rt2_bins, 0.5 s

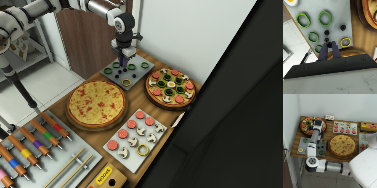R 732 27 76, -1 0 -100, 65 -76 -1, 16. Base. Camera 669 -612 674, 17 59 -79, 98 -14 11

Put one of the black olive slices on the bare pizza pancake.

0 55 55 128 128 128 128 219 128 128 128
